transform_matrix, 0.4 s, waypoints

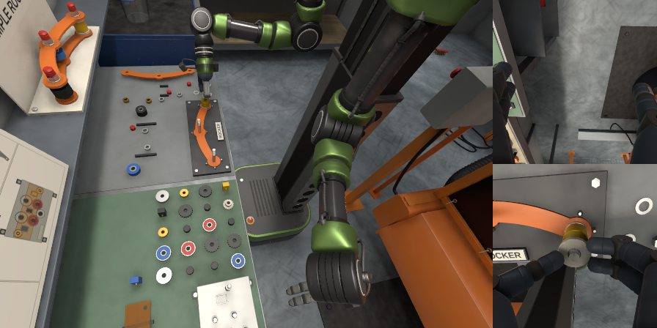R 358 -173 76, 2 5 -100, 3 -100 -5, 22, tips 0 -19 129, 12 19 131, -12 20 131. L 161 540 96, 3 8 -100, -100 7 -2, 126, tips 0 75 145, 12 -74 147, -12 -74 147. Base. Camera 417 519 702, -21 -49 -84, -97 20 12
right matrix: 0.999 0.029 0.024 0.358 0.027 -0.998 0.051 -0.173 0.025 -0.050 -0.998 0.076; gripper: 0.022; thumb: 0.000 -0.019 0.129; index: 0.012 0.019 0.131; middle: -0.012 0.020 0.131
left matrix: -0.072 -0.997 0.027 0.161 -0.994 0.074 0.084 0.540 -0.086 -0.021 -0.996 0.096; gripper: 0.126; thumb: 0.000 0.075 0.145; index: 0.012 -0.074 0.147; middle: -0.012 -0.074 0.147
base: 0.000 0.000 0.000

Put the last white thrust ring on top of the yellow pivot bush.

right matrix: 0.999 0.029 0.024 0.358 0.027 -0.998 0.051 -0.173 0.026 -0.050 -0.998 0.055; thumb: 0.000 -0.020 0.129; index: 0.012 0.020 0.131; middle: -0.012 0.021 0.131
left matrix: -0.072 -0.997 0.028 0.161 -0.994 0.074 0.084 0.540 -0.086 -0.022 -0.996 0.096
